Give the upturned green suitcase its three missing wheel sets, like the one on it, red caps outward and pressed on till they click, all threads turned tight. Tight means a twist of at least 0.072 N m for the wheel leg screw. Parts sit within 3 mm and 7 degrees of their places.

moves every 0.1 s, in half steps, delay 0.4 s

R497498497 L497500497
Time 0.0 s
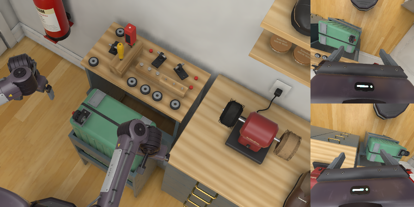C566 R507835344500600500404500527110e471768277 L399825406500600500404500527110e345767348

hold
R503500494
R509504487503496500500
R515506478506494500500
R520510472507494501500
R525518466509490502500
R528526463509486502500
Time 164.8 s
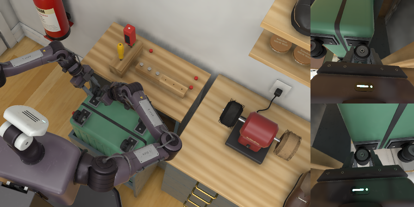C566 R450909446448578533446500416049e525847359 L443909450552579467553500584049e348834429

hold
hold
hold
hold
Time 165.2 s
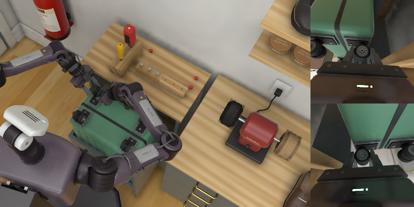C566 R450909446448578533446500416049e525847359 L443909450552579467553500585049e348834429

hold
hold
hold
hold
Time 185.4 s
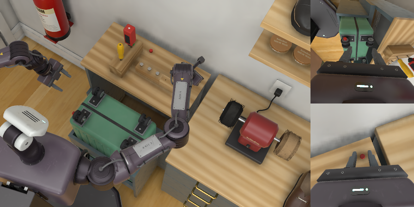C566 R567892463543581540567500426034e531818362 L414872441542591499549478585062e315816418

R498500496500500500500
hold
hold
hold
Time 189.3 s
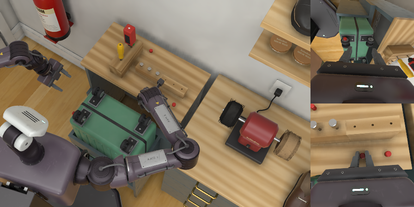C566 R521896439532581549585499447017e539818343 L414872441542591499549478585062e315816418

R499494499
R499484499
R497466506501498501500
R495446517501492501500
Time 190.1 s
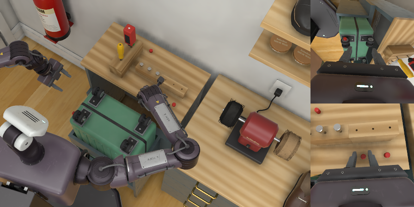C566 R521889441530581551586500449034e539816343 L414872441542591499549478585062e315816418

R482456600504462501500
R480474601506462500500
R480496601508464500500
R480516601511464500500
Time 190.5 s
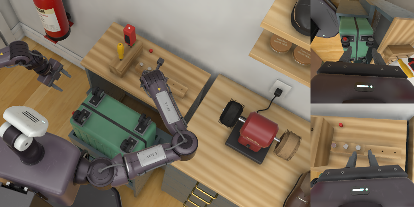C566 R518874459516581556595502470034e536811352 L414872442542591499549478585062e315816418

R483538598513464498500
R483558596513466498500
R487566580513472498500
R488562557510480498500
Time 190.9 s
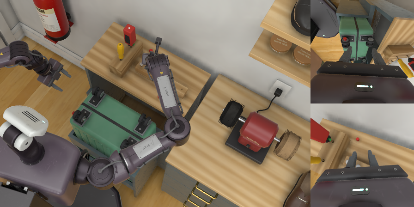C566 R514873482499578562600503498034e529812365 L414872442542591499549478585062e315816418

R493548531507488498500
R498528511
R501514499
hold
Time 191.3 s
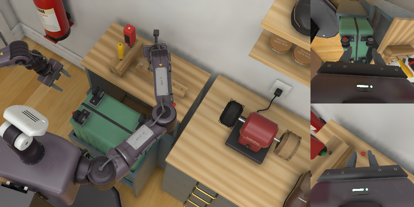C566 R511886500486573566598501519034e517819379 L414872442542591499549478585062e315816418

hold
hold
hold
hold
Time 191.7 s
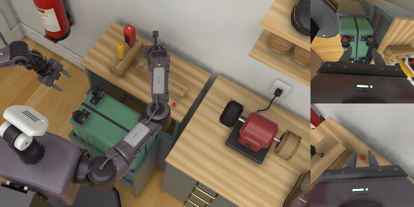C566 R510890502485572568598500522034e515822381 L414872441542591499549478585062e315816418

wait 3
R500506494
R500516494
R500522497503498500500
R499522499
R498514496
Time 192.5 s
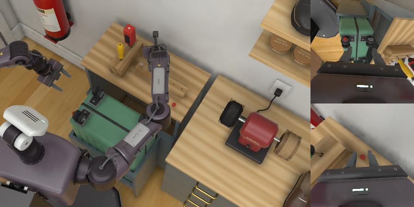C566 R510891502485572568598500521034e515822381 L414872442542591499549478585062e315816418

R497504497500500500466
hold
R498498496
hold
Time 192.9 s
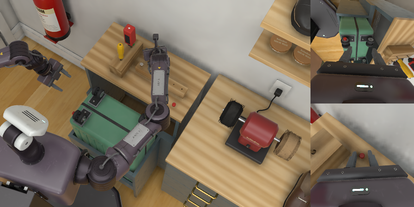C566 R510895502485572568598500522034e514825381 L414872442542591499549478585062e315816418

hold
hold
hold
hold
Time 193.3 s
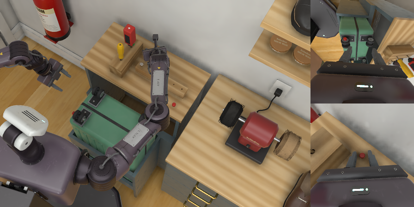C566 R510895502485572568598500522026e514825381 L414872442542591499549478585062e315816418

hold
R498490496
R498476496
R497456492
R492440482
R484426461
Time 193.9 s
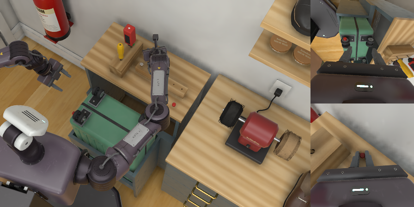C566 R510895502485572568598500522017e514825381 L414872442542591499549478585062e315816418

R475420442
R468428425
R462444414
R461470410e537484442
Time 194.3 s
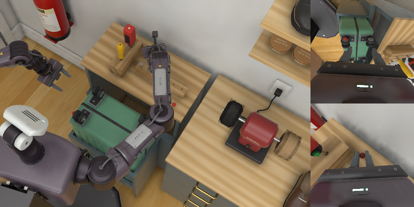C566 R508883498485571568598500522017e521819376 L414872442542591499549478585062e315816418

R459496411
R458528410
R459554411497500500500
R463570420
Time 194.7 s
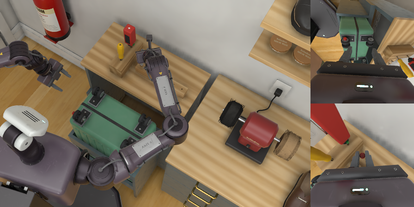C566 R501871481485571569598499522017e532813361 L414872441542591499549478585062e315815418

R469578431
R478566453
R489548474
R495526487
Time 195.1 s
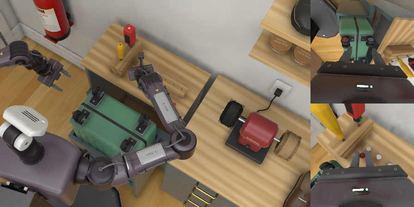C566 R492881462485572568598500521017e537817349 L414872441542591499549478585062e315815418

R497508494
R499500499
hold
hold
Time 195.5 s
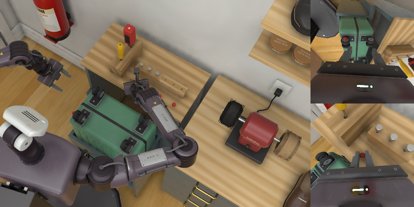C566 R489892455485572568598500522017e538821345 L414872442542591499549478585062e315815418

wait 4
R500496500
hold
R499498499
hold
R499500499
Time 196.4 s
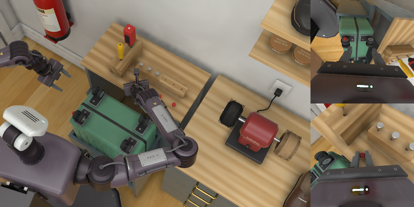C566 R489892455485572568598500522017e538821345 L414872441542591499549478585062e315815418

R499504499
R499510499501500501500
R497514497
R498514496
R497510497
R499504499
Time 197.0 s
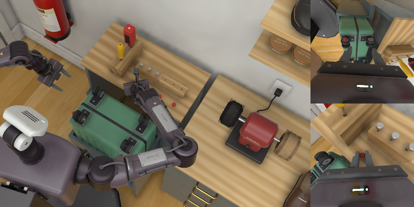C566 R489893456485572568598500522017e538822346 L414872441542591499549478585062e315815418

hold
hold
R500502497500500500517
hold
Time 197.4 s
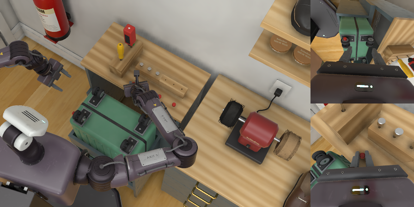C566 R489895455485572568598500522017e538823346 L414872441542591499549478585062e315815418

hold
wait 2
R500498500
R500494500 L508500500504504498472
R499484499 L523504502513512498500
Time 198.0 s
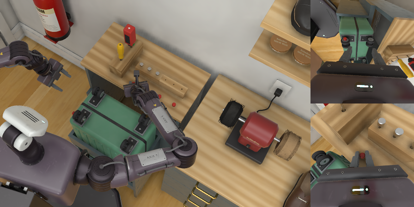C566 R489896455485572568598500522032e538823346 L414872441542591499549478585062e315815418

R506470500501504501500e501482501 L548508506525528499500
R521456503503512500500e504482496 L577512511541544497500
R547444508506524497500e502486491 L600516515554556498500
R573440512510538498500e504488487 L613520516562562500500
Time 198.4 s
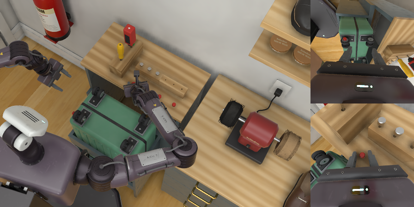C566 R489895455485572568598500522034e538822346 L415872442543590500551476583062e316816419

R588440516514546499500e504490487 L618520519568564503500e588498534
R596442517518548498500e504492490 L618520519570564507500
R581456515518542498500 L618518519570562510500
R558478510514530499500 L618518519571558514500
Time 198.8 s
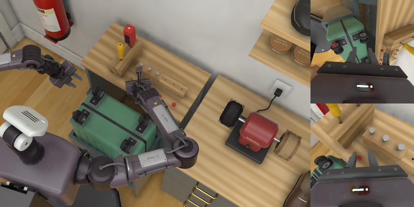C566 R496885457495569572600499508034e539819343 L434876445546587514574453548034e331817427

R533494506510518498500 L617518520573556518500
R513502501504508498500 L615516519573554521500e616480498
R499504499 L603518515566548523500
L584520512556538519500
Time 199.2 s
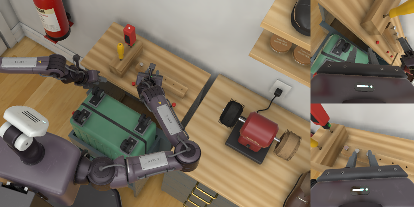C566 R516875461520560578597500476034e539818340 L460881449552578533585451482034e353816432

L557520509539524511500
L527516506520512505500
L506512503509506502500
L497506500
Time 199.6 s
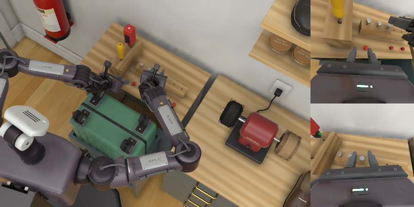C566 R519876461524558578595500470034e539818340 L485886453556566549573487433034e376813430

R499498499
hold
L499498499
hold
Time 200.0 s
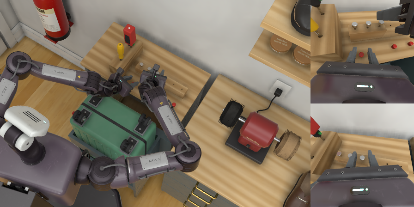C566 R518875461524558578595500470034e539818341 L491889455558562553567501426034e381813429

hold
hold
hold
R496498499
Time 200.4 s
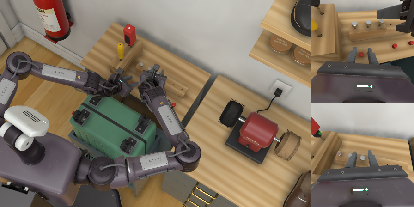C566 R519876461524558578595500470034e539818340 L491889455558562553567500426034e381813429

L496498499
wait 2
R497496497
R497498497 L499500499
R497504497 L499506499
R496512499 L499514499
R497518500 L497520500
R497520500501500499500 L497524500500498500500
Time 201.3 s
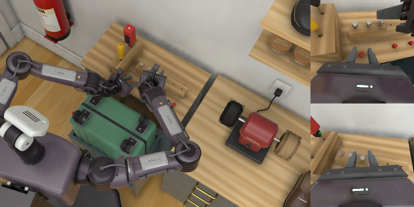C566 R518875461524558578595500470034e539818341 L491889455558562553567500426034e380813429

R497514497 L497518500
R497504497500500500466 L499508499500500500466
hold
hold
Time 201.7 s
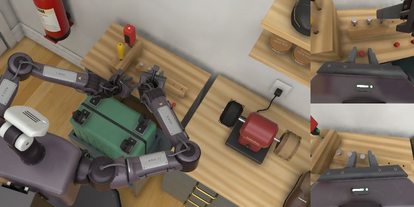C566 R518880461524557578595500470034e539820341 L491894455558562553568500426034e382816429

hold
hold
hold
R497496500 L496496499
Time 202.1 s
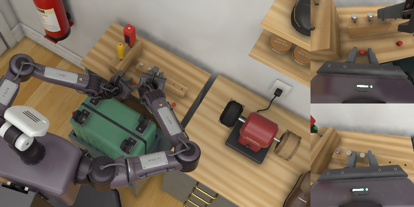C566 R518880461524557578595500470029e539820341 L491895455558562553568500426023e382816428

R497488500 L496488499499500499500
R499476499 L494480500497498497500
R497458497 L482472499484492494500
R497446497 L466468499468484487500
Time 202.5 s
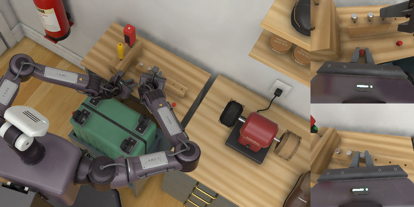C566 R518880461524558578595500470017e539820341 L491895455558562553568500426017e382816428

R493442496500502503500 L445474498447474481500
R487448493498506511500 L428486499430464479500
R471474487496514531500 L418494501418458480500e418524506
R455506478494522551500 L415500501416454482500e424526501
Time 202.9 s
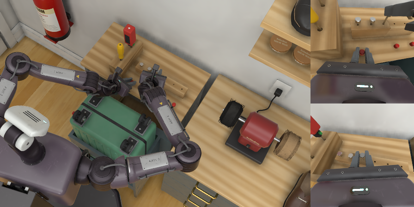C566 R518872461524557578595500470017e539818340 L487890455558565549572487432017e375816430

R441538467489532568500 L415506498414450487500e430528496
R428558461485540581500 L415512495415448492500
R422566458480546584500 L414514497414446500500
R422566458475550583500e495518517 L412518498414446505500
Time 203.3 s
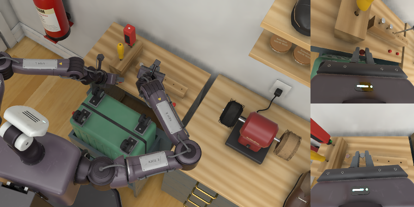C566 R512867459518564574589521460017e539816341 L470888455558578525582447476017e356821432

R422564458470552581500 L412524498415446509500
R423562457467554578500 L416526497420448513500e490518496
R422562455461556575500 L430530496431458516500e503508497
R423562457456554571500 L446534497447468514500e511512500
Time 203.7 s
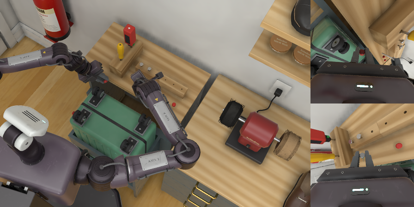C566 R496881450496579561545556430017e538820343 L452891455555583495576453544017e345827430

R427560458455552564500 L467528497469480510500
R432556462456548557500 L484520496486492506500
R449550470464536543500 L493510496496498502500
R467540480476524527500
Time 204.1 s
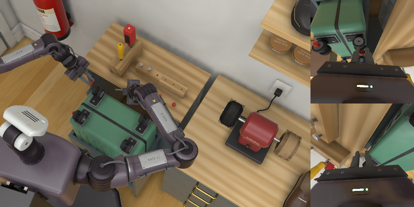C566 R479895441470585544480539410017e537826346 L437898455553580470557493582017e342830429

R483524489488512513500 L499498499500500500500
R493512496
hold
hold
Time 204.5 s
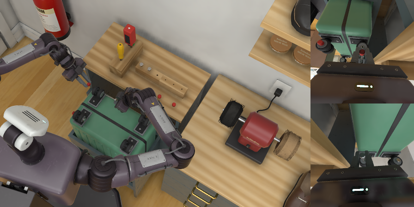C566 R468907434453582532448502415017e535834347 L435901455552579467554500584017e343831429

hold
hold
hold
R501498499
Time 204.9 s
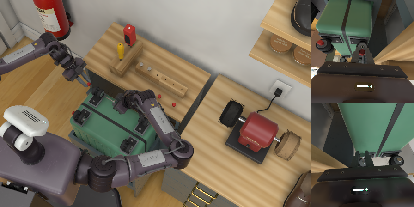C566 R467909434451582531446500416017e535835348 L435901455552579467554500584017e343831429

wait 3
R497498500 L500512497
R493498502 L501524499
R492498503501500501500 L503534497
R490496505 L504536496501498501500
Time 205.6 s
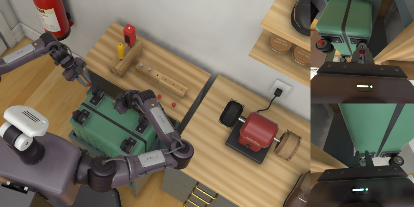C566 R468909434451582531446500416017e535835347 L435901455552579467554500584017e343831429

R489496506 L505524494
R485498508 L504508493
R476498511 L504502493
R472498515 L505500494
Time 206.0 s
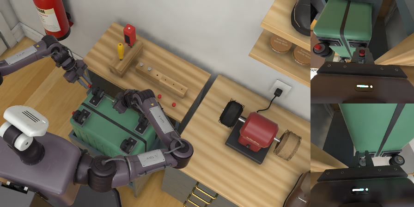C566 R466908435451581531446500416017e534835348 L436908455552579467554500584017e345834429

R471498517 L510498493
R468498517 L511498491
R468498517
R471498517 L503498494
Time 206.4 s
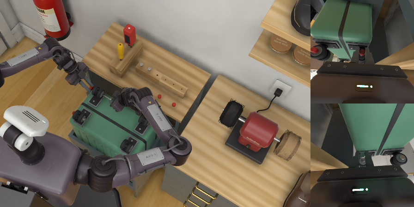C566 R462908438451581531446500416017e532836352 L437909454552579468553500585017e346835428

R475498512
R481498509
hold
R494498500 L500498497
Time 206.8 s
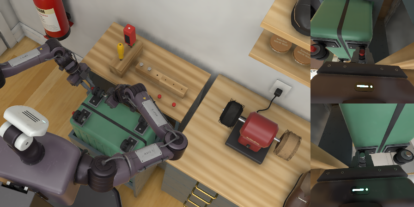C566 R455908442451581531446500416017e529838358 L439909453552579468553500585017e347836428

hold
hold
hold
hold
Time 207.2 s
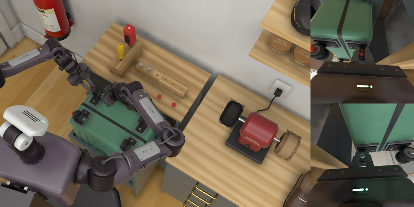C566 R453908444451582531446500416017e528839360 L438909453551579468553500585017e347835428

hold
hold
hold
hold
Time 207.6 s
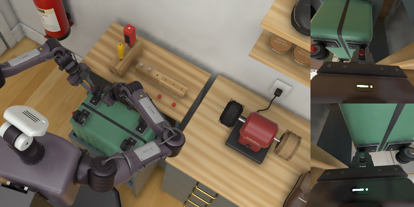C566 R453908444451582531446500416017e528839360 L438909453551579468553500585017e347835428

hold
hold
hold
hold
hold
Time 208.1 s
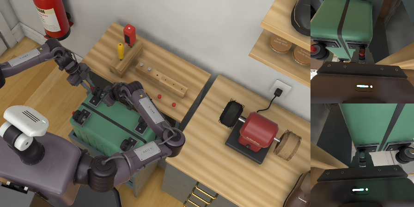C566 R453908444451582531446500416017e528839360 L438909453551579468553500585017e347835428

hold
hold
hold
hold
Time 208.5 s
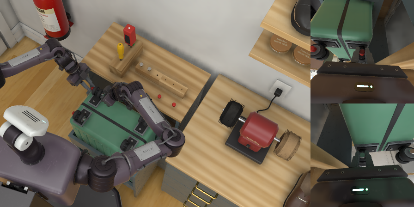C566 R453908444451582531446500416017e528839360 L438909453551579468553500585017e347835428

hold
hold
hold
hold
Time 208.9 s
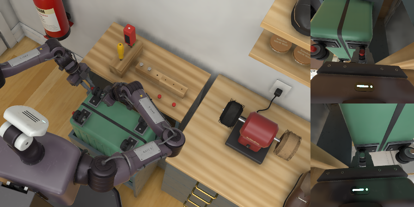C566 R453908444451582531446500416017e528839360 L438909453551579468553500585017e347835428

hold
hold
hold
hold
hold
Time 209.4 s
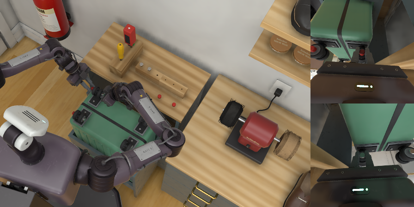C566 R453908444451582531446500416017e528839360 L438909453551579468553500585017e347835428

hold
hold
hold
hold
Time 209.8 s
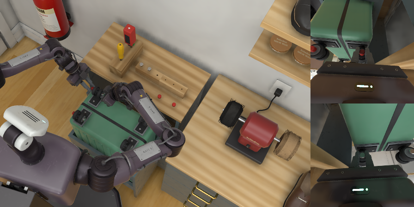C566 R453908444451582531446500416017e528839360 L438909453551579468553500585017e347835428

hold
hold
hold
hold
